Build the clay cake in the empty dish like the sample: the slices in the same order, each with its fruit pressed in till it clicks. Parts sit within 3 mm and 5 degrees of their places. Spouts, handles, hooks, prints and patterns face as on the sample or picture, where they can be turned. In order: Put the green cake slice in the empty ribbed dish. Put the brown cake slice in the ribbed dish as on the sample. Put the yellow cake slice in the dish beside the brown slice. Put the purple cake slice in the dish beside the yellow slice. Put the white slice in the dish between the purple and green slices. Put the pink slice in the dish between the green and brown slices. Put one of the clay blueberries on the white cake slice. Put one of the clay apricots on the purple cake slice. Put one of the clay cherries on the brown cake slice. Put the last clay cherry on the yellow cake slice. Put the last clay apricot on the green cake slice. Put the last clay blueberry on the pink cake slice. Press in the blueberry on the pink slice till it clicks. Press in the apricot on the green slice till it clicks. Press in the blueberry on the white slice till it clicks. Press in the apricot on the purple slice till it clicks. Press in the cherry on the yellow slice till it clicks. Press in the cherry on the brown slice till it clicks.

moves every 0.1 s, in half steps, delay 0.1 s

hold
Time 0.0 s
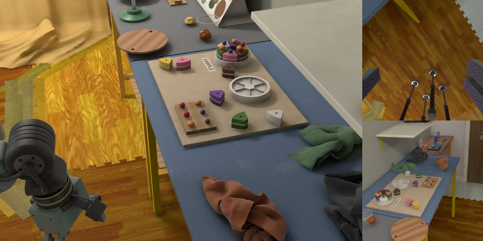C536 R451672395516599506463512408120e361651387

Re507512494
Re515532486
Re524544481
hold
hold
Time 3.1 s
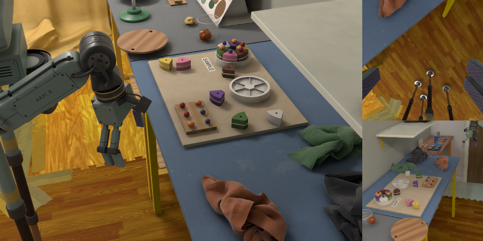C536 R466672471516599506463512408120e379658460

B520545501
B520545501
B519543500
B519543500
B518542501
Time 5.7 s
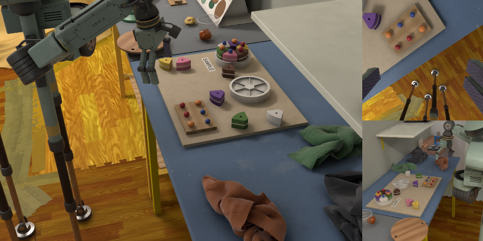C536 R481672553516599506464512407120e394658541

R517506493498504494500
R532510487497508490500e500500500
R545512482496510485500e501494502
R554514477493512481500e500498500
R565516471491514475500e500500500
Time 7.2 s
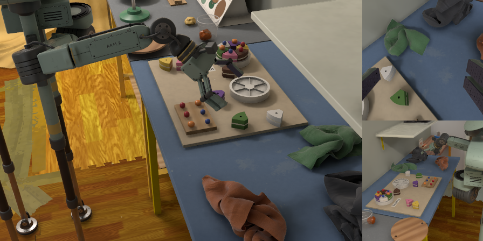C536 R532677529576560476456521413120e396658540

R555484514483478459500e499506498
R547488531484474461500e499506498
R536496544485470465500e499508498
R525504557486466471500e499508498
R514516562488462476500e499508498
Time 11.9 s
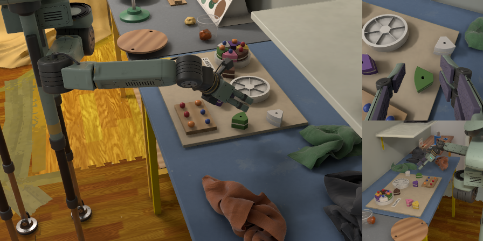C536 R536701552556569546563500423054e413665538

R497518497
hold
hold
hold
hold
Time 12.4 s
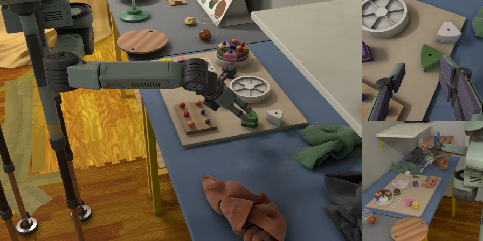C536 R536706551551574544566500424054e415664539

hold
R526500504500502500500
R552500509500504500500
R563502512500504500500
R556502510500506500500
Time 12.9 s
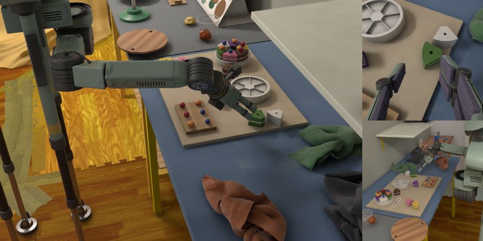C536 R541706552551574543564500424054e420664540

R535500507
hold
R500500500
hold
R501504502
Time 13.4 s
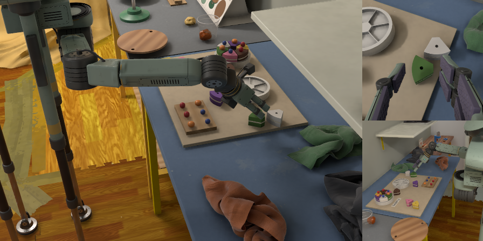C536 R549706554552574542562500422054e427664541

R503516503
R507532504
R508538506
R508534506e508510500
R505520503e504502501
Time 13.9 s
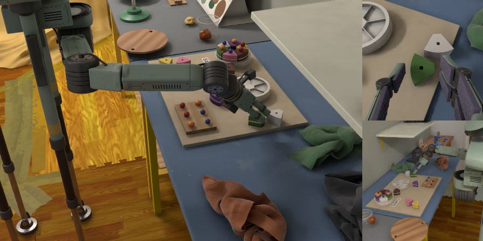C536 R550712555552574542562500422054e428667541

R502510499
hold
hold
R500500500500500500479
hold
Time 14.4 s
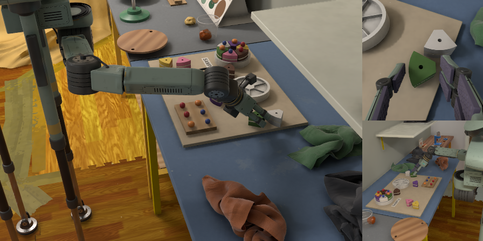C536 R551715555553574542562500422054e429668541

hold
hold
hold
hold
hold
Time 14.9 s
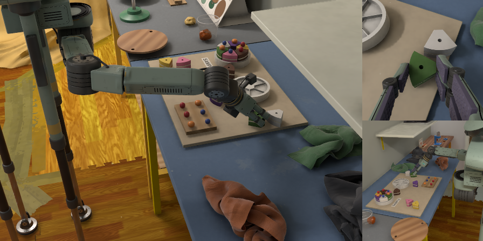C536 R551715555553574542562500422042e429668541

hold
Re499510498
R501500502e497532495
Re500546494
R500500500e501548496
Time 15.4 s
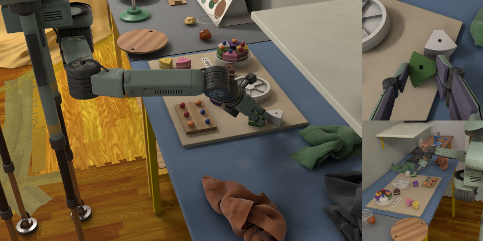C536 R551715555553574542562500422042e429671540

R500494500e501542498
R500476500e502524499
R501458502500502500500e504498501
R500448508500510500500
R500450516500520500500
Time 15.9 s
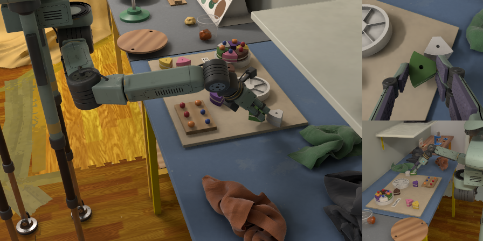C536 R551709555553574541561500421042e429678540

R502464522500532500500
R503486526500538500500
R503498528499538498500
R501500529502538499500
R501500529502538499500
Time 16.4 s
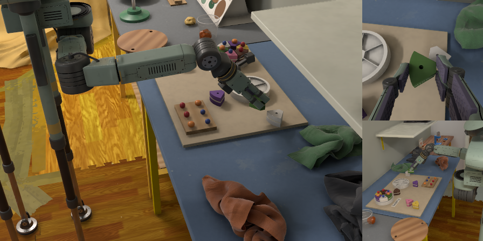C536 R552703562564574522533499406042e423666540

R503500528500538500500
R503500528500538500500e511450520
R503498528500540500500e518480512
R503500528500540500500e529502507
R506498530502540499500e537506507
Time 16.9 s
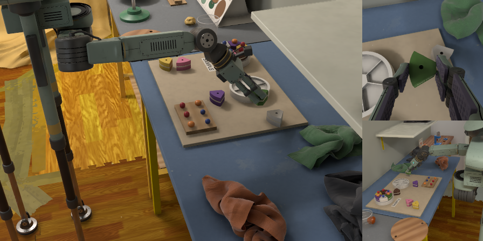C536 R552703570568574498497499400042e424653544

R506500530502540499500e544508509
R505500528500538500500e551512511
R507500527500540500500e557500520
R507500527500540500500e561490527
R505500528500538500500e565508526
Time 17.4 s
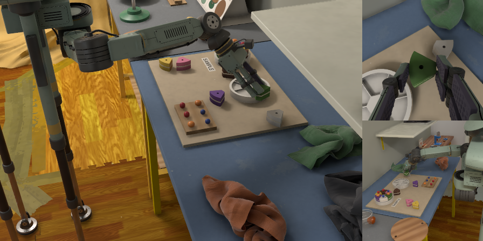C536 R554703578562574474461500408042e436654547

R506500530500538500500e568512530
R508500529500540500500
R507500527500540500500
R507500525500538500500
R507500527500540500500
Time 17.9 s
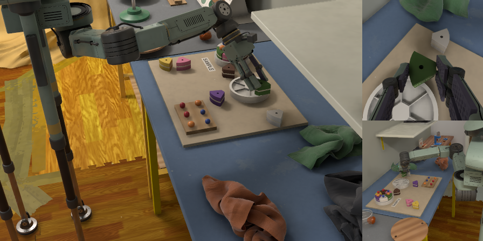C536 R556703585549574453430500428042e454654556

R508500529500540500500
R508500529500538500500
R507500527500538500500
R507500525500538500500e549494561
R507500525500538500500e548496564
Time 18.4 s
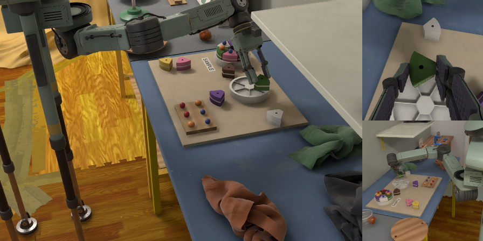C536 R558703593528574439409500459042e470654570

R509498525500538500500
R509500527500538500500
R509502527498538501500
R507506525498538501500e537504569
R508510523499536498500e530500567
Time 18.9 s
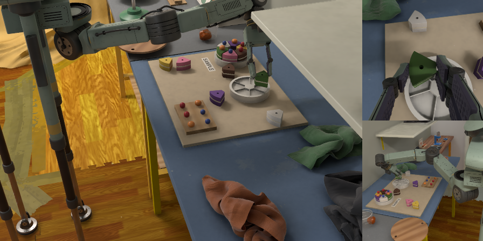C536 R560703600503574433400500495042e482656588

R507510517499526498500e521504550
R504510509500516500500e514508531
R501504504500508500500
hold
hold
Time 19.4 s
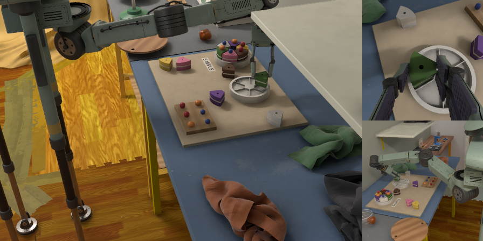C536 R561705603491573433401500513042e488657600

hold
R502508501
R502514501
R502518501
R500518500e501498504
R500514500e499492504
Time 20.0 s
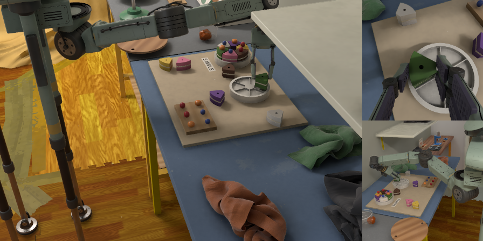C536 R561708603491573433401500513042e488658600

R500510500e499492504
R500506500
hold
hold
R500500500500500500510
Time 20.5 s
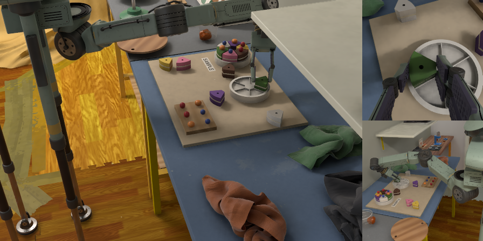C536 R561710603491573433401500513042e488657601

R500500500500500500508
hold
hold
R500498500
R500484500
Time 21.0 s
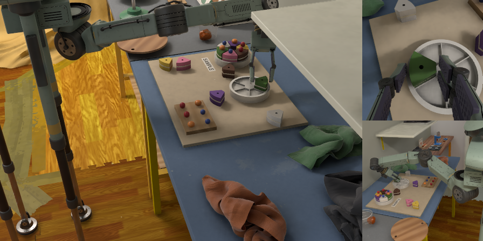C536 R561710603491574433401500513050e488657601

R498470501
R490464511504498499500
R479468524506492500505
R460480546510484499500
R443492567515478500500
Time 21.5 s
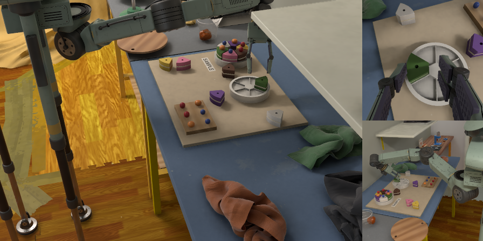C536 R558703607495576435400500508052e486652599

R435498577519476501500
R434502579519474501500
R434510577519474503500
R436518573518476504500
R453522556514482505500
